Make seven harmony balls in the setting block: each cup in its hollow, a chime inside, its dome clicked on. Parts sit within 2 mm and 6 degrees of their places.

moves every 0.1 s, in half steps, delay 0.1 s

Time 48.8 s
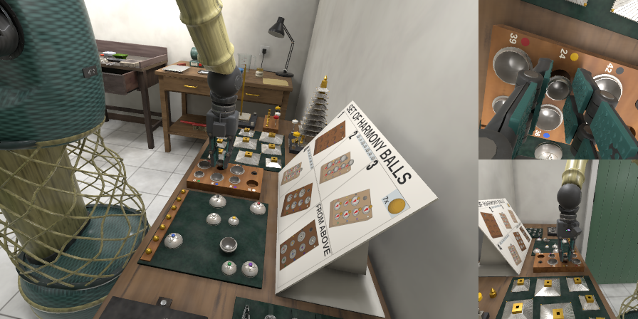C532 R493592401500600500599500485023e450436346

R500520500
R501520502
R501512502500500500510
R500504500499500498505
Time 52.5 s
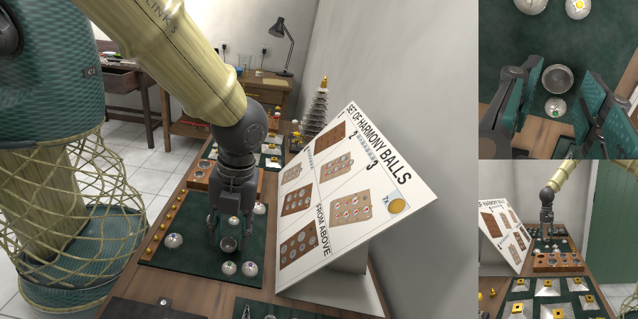C532 R502593332500600500599500485042e425449296

R498528501
R501526502
R501516502
R498506501
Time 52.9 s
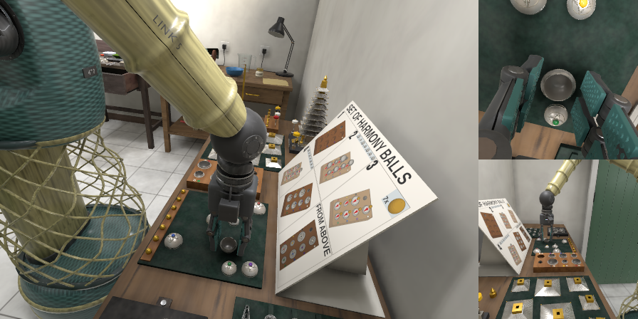C532 R502598332500600500599500485042e427451297

hold
hold
R500500500500500500488
hold
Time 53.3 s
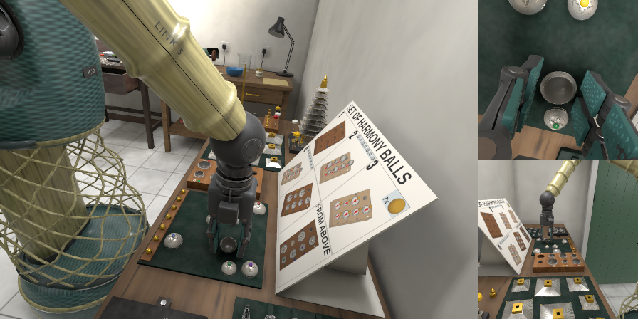C532 R502599332500600500599500485041e428452297

R501498502
R501498502
hold
R500500500499500498494
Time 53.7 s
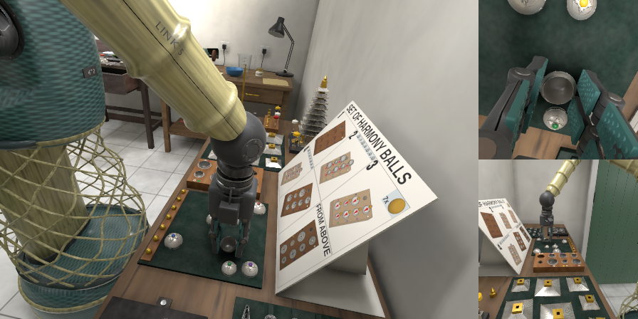C532 R502599332500600500599500485033e428452297

hold
hold
R499484503
R501468506e485488494
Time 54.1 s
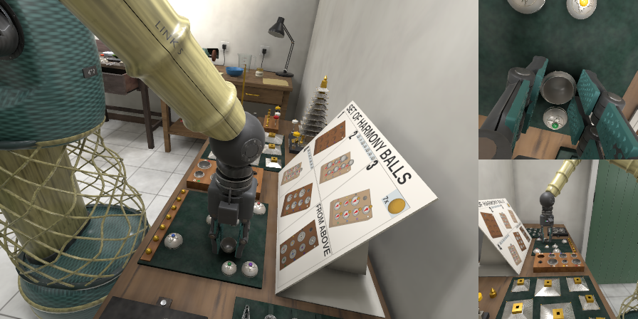C532 R502598331500600500599500485033e428451298

R507456528e492482507
R513456557e508476527
R522466584e532476549
R528480599e548484560
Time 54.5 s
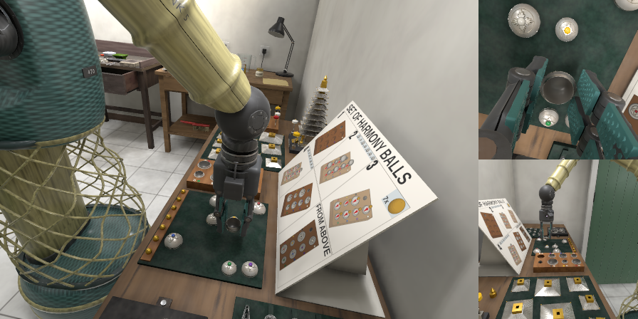C532 R504589340501600500599499485033e427447300

R529494605501500502500e555492565
R529500605e556498567
R529504605e554500568
R527508602e553504569
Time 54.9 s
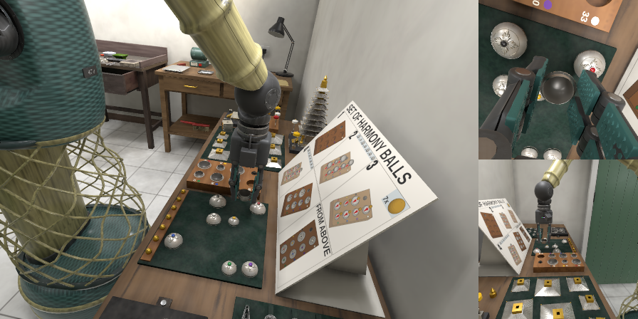C532 R512588366499600500599500485033e442444319

R524510592e546508561
R521510578e538508552
R513510552e527508535
R509508532e517506522
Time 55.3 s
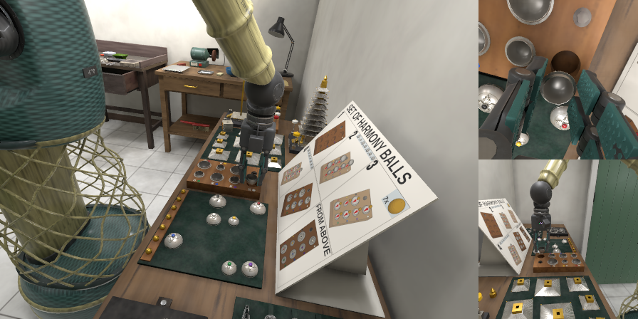C532 R516590381499600500599501485033e449446329

R503504514e508504509
Re501502502
hold
hold
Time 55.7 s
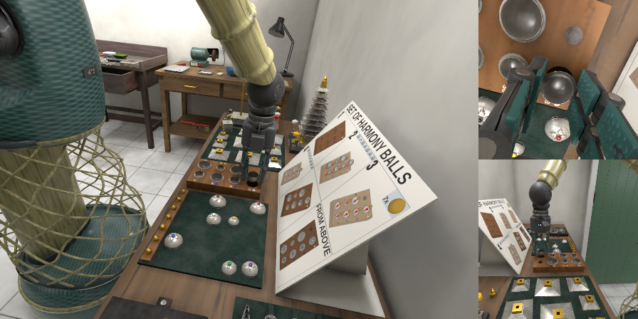C532 R517591384500600500599500485033e452447332

R500500500
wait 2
R499500498
hold
R500500500
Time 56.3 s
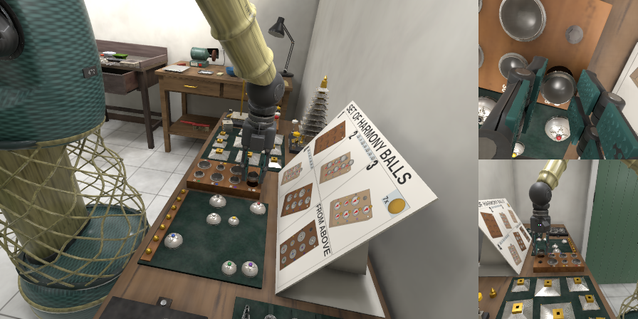C532 R517591384500600500599500485033e452447332

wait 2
R500514500
R502526499
R502524499
R500514500500500500510
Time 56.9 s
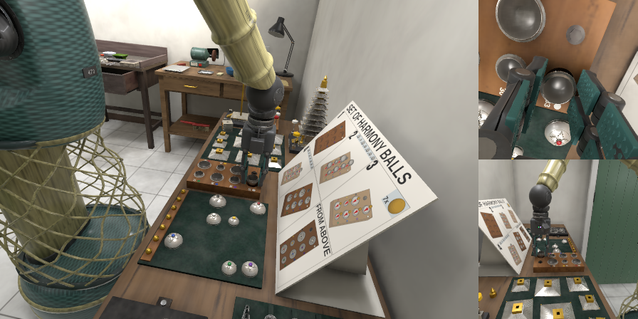C532 R517595384500600500599500485033e453449333

R498506501499500498505
hold
hold
hold
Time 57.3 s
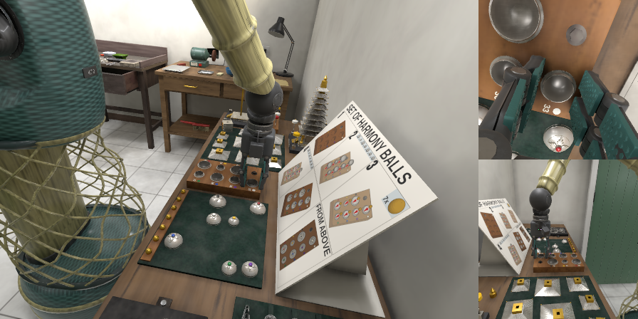C532 R517596384500600500599500485038e454449334

hold
R496488500500502500500
R493478499500504500500
R487478498500514500500
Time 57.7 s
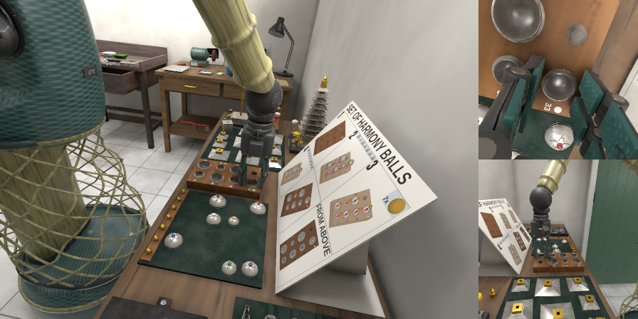C532 R516594384500600500599500483038e453447333

R482486496500526500497e488480502
R477490497500534500500
R471492493500538500496
R464492493500538500500
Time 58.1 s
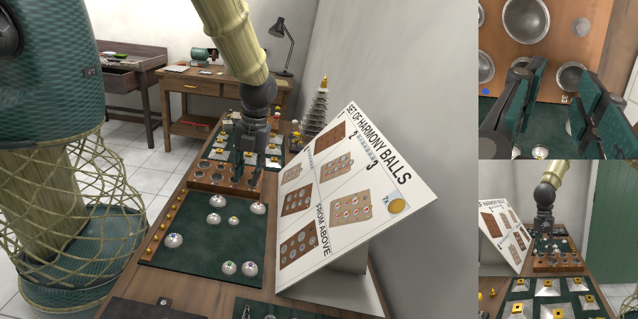C532 R512592383500600500593500464033e450443334

R459492493501538502500
R459494493500538500500
R456498490500536500495
R451498491498536501500
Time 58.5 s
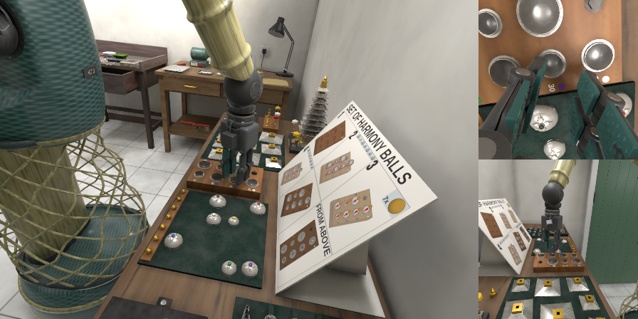C532 R502591381501600500577500436028e446434341

R448498490499538503500
R448500490501538502500
R448502490500538500500e485472527
R448502490500538500500e488474532
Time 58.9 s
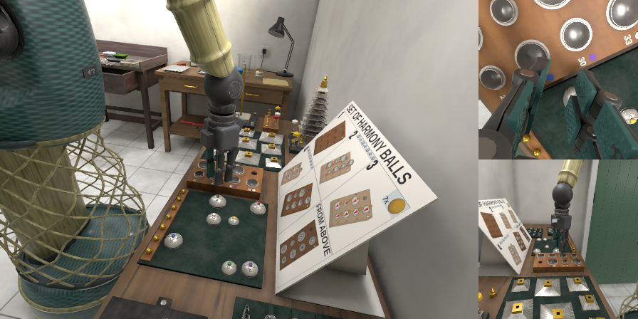C532 R492591379500600500558500419028e443428346

R448502490500538500500e488474536
R449504492500536500500
R451506491500536500500
R454506491500538500500
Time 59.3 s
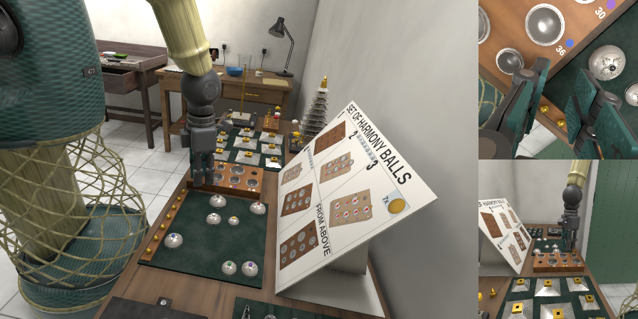C532 R479592376501600500529500404028e440421356

R457506492499538503500
R461506492499536503500
R466508492500536500500
R472506495500532500500
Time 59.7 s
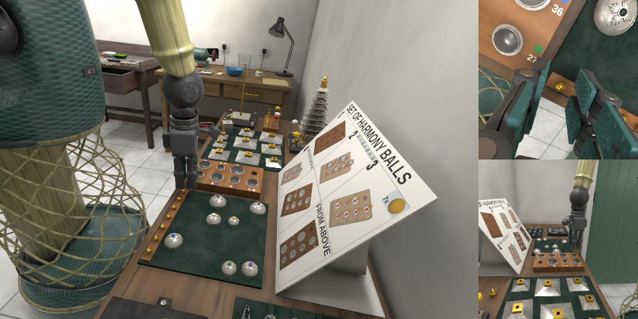C532 R471593375500600500504500400028e439420362

R477506497500526500500
R485506497500518500500
R487506498500510500500
R493502499500504500500
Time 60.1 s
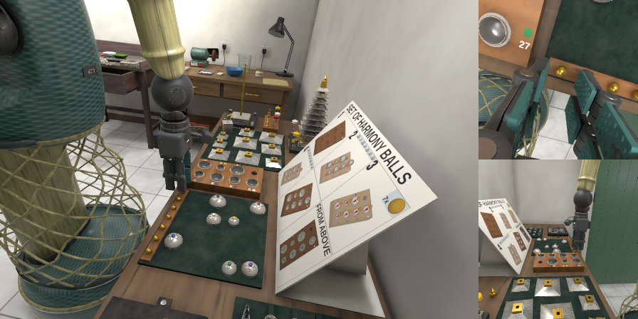C532 R467595374500600500485500401028e440419367

hold
hold
hold
R498516501500500500491
R499530503
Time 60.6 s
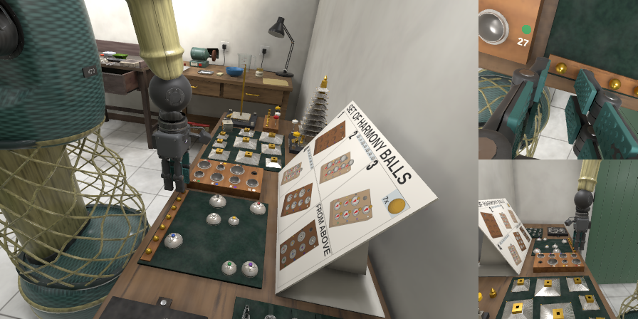C532 R466595374500600500485500401028e440419367

R501528502
R500516500
R498506501
hold
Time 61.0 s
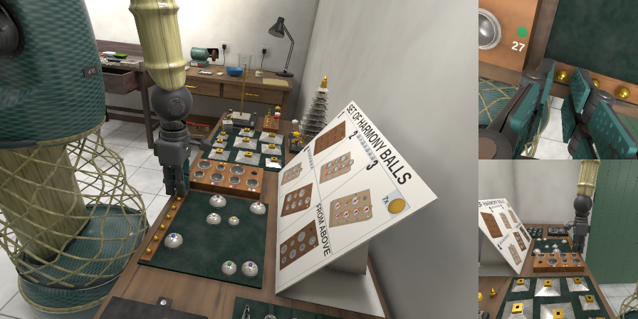C532 R466600374500600500485500401019e445423369

hold
R500500500500500500490
hold
hold
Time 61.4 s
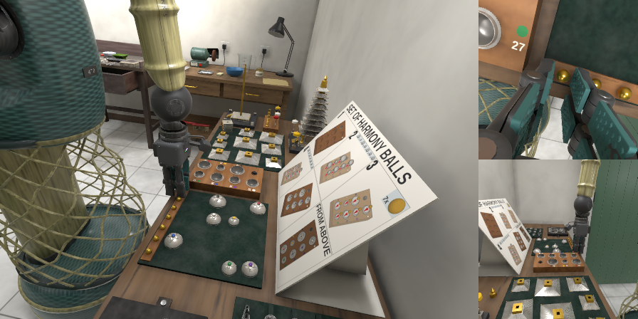C532 R466600374500600500485500401017e445424370

R500500500500500500496
hold
hold
hold
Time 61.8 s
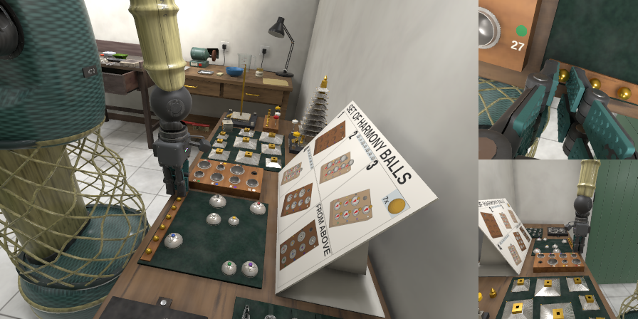C532 R466600374500600500485500401011e445424370

hold
R501486502
R504472503
R519458505
R543452510
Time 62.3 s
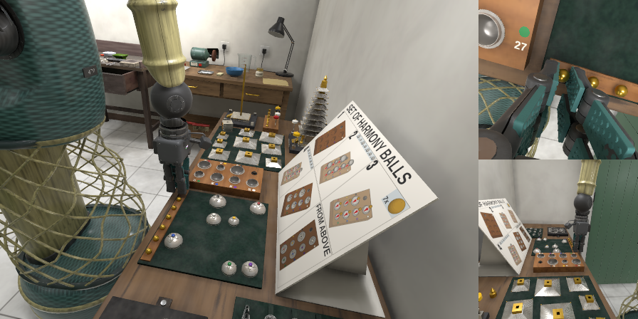C532 R467597374500600500485500401011e443421369

R571460515
R588474522
R595486522e519522480
R597494521500500500500e528530484
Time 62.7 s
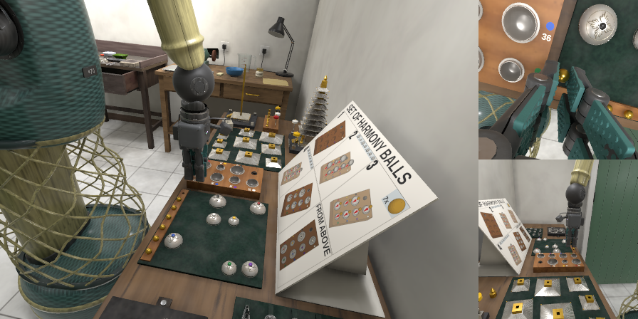C532 R481589377500600500485500401011e439419364

R597500521e533534493
R592506522
R581508521
R564510517
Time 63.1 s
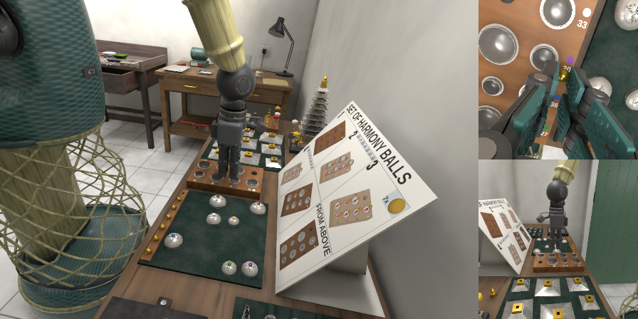C532 R502589382499600500485500401011e446426362

R545510511
R526508506
R511504503
hold
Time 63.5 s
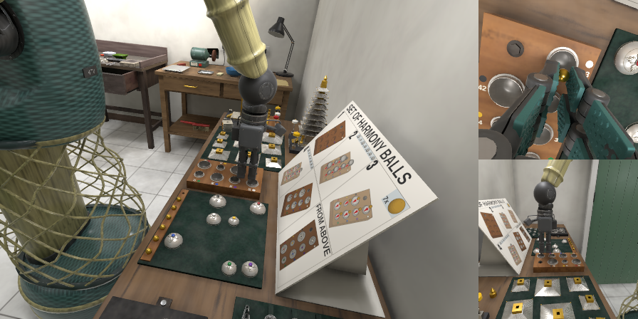C532 R513591384500600500485500401011e451432363

R500498500
hold
R500502500
R500510500
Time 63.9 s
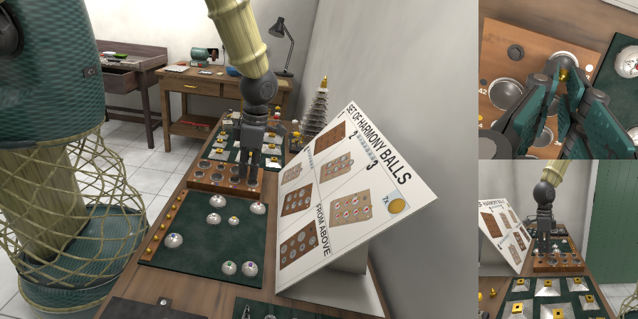C532 R513591384500600500485500401011e451432363

R500518500
R500518500
R500514500500500500510
R498506501500500500505
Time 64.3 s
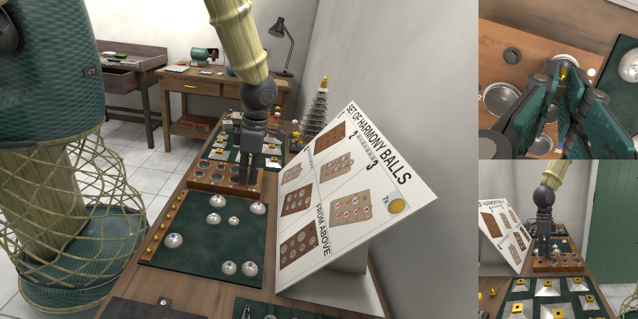C532 R513595384500600500485500401012e453434364

hold
hold
R500500500
hold
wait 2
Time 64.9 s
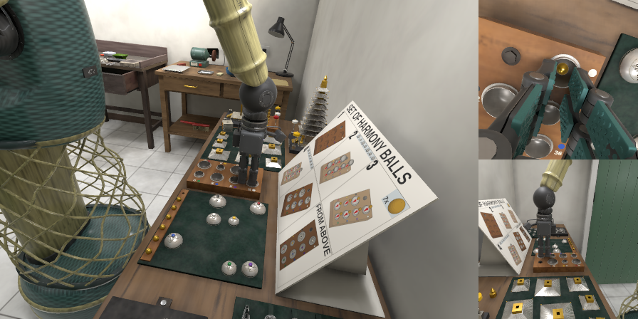C532 R513595384500600500485500401016e454434364

hold
R494490497
R483482494500500500505
R460480486
R439486477500500500505
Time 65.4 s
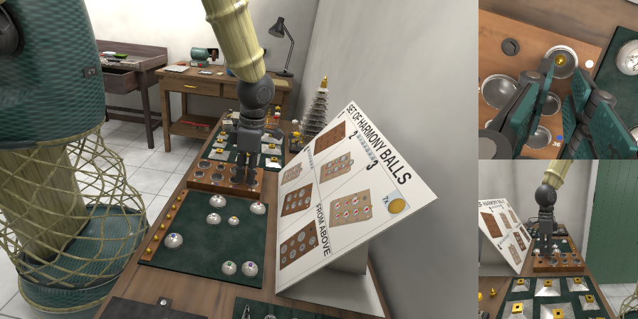C532 R510593383500600500485500401021e452432363

R423490470
R412496467e465468483
R408500467
R409504464
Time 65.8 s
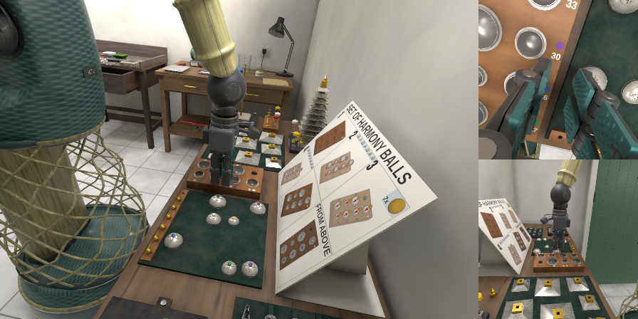C532 R493591377500600500485500401026e445425361

R411508465
R414510466498500501503
R424512471498500501503
R440510479
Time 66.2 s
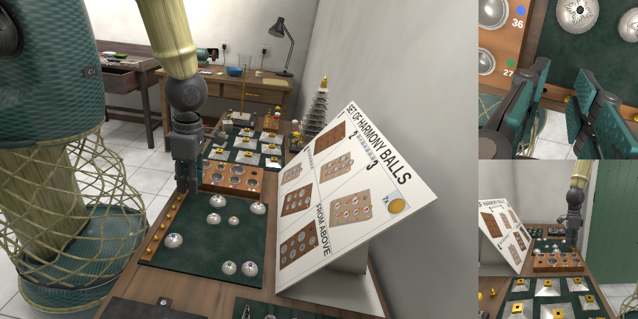C532 R473593369500600500485500401029e439420360

R459508484
R474508490
hold
hold
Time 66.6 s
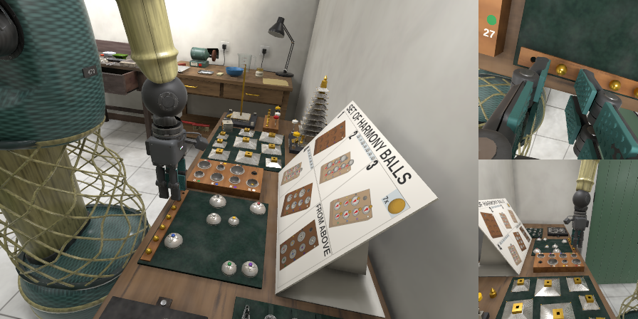C532 R465595366500600500485500401029e439419361

R500500500
hold
R500502500500500500491
R498514501
R499526503
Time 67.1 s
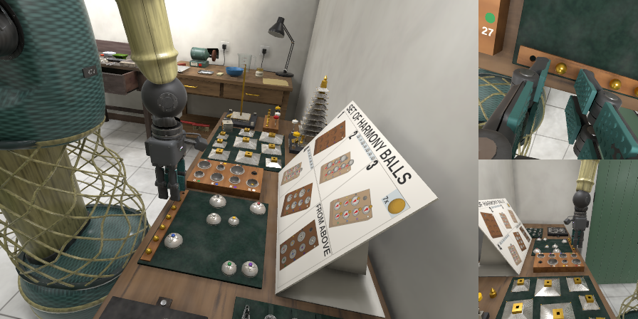C532 R465595366500600500485500401027e439419361

R501526502
R500516500
R498506501
hold
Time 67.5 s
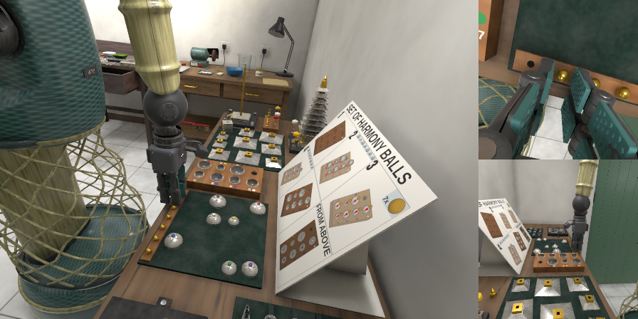C532 R465600366500600500485500401020e444423363

hold
R500500500500500500489
hold
hold
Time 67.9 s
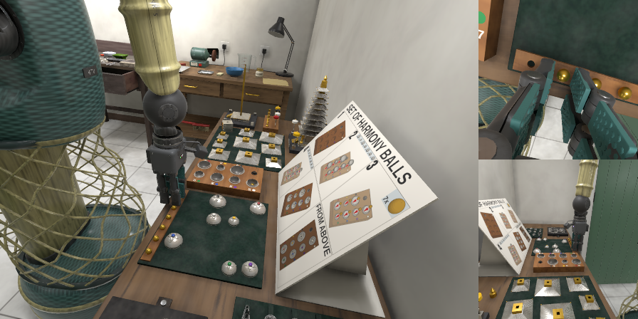C532 R465600366500600500485500401016e444423364

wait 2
R500498500500500500497
R500498500500500500497
R500500500500500500497
R500500500500500500497
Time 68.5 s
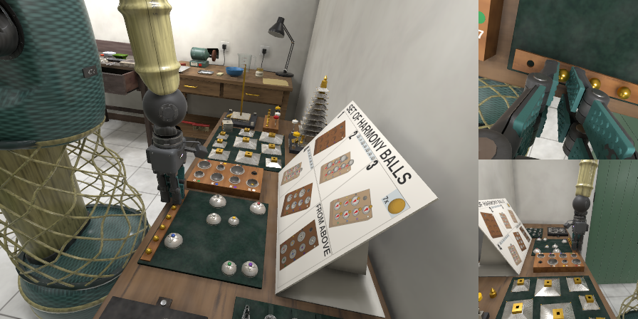C532 R465600366500600500485500401011e444423363

R500498500500500500497
R498486501500500500497
R502472503500500500497
R517458518500500500497
R536452535500500500497
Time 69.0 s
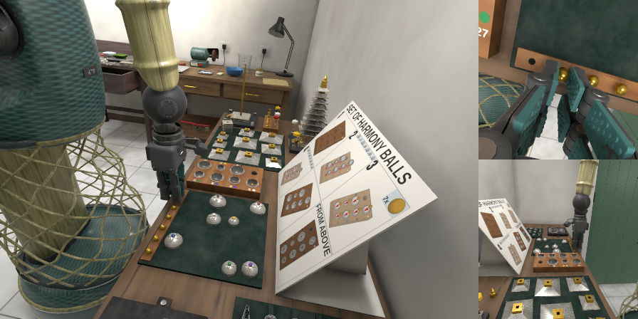C532 R465597366500600500485500401011e441421362

R556460551e482484501
R569474562e503500510
R577486567e519512521
R576496570e527520528
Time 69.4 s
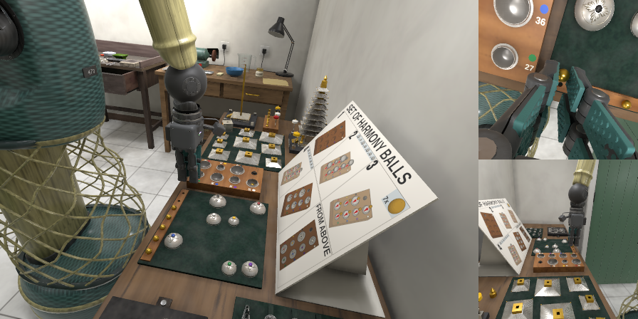C532 R477589376500600500485500401011e437417364

R576502570e533526530
R574506566e535528531
R563508559e532528528
R552510547502500499500e528526526
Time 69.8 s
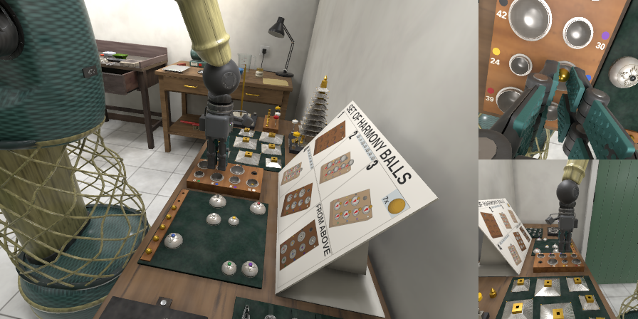C532 R493589391499600499485499401011e444423371

R535510533
R522508520
R509504509
hold
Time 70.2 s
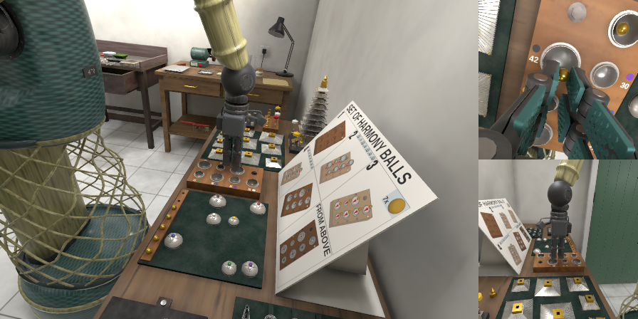C532 R502591399500600500485500401011e449427376

hold
hold
R500510500
R500520500
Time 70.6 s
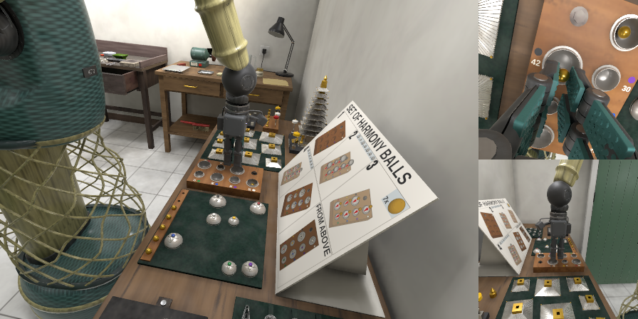C532 R502591399500600500485500401011e449427376

R500520500
R500512500500500500510
R500506500500500500505
hold
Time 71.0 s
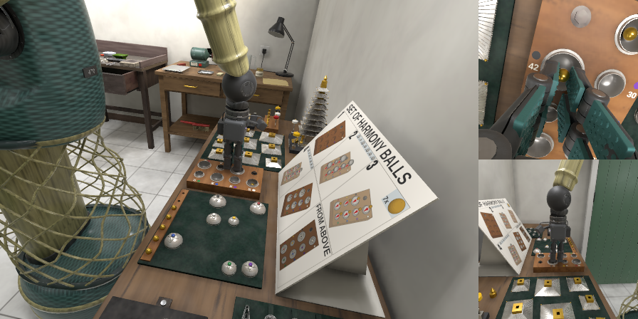C532 R502595399500600500485500401011e452430377

hold
hold
hold
hold
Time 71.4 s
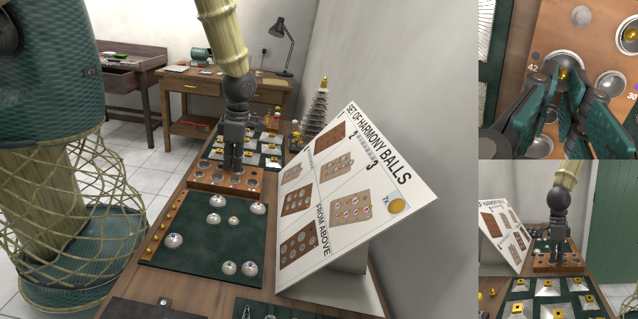C532 R502595399500600500485500401016e452430377

hold
hold
hold
R494490494
R485482485500500500505
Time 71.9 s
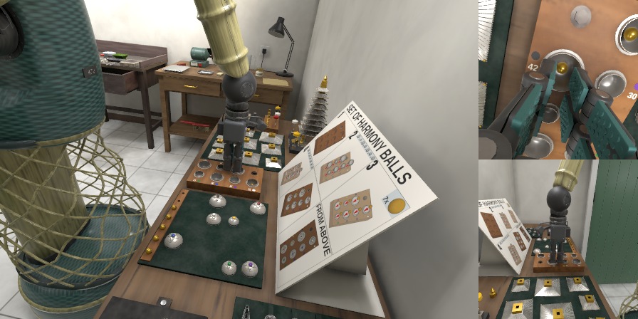C532 R502595399500600500485500401016e451429376

R467480466
R449484446500500500509
R437490432
R431496426
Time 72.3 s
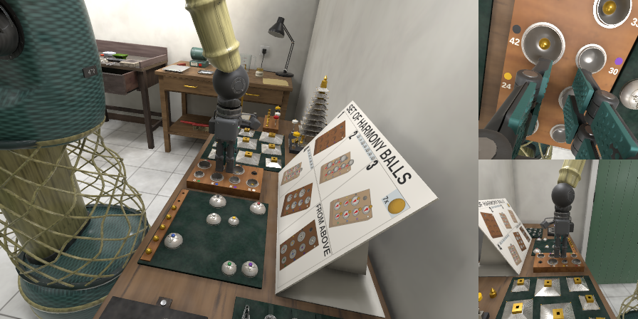C532 R495591392500600500485500401026e447425372

R430502425
R429504423
R430508425
R431510426
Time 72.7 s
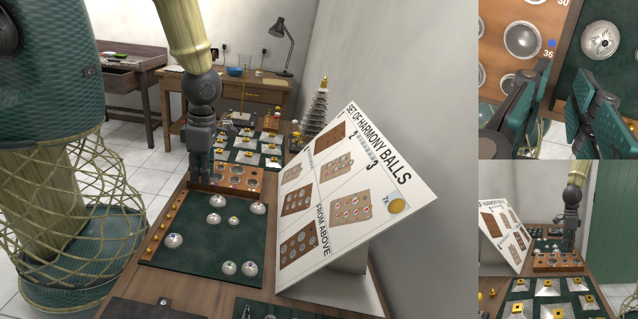C532 R480591375500600501485501401026e440420362

R440510435
R450510448
R464510465
R478508478
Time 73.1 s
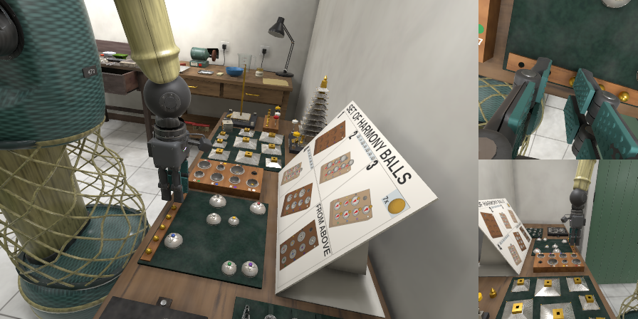C532 R466594360500600501485501401026e436419354

R490504490
hold
hold
hold
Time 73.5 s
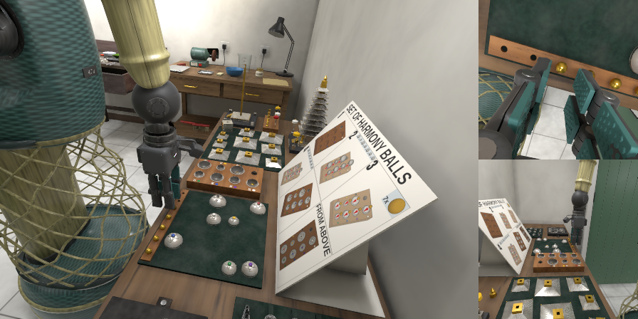C532 R464595358500600501485501401026e436419354

hold
hold
R501500502
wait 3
R498514501500500500494
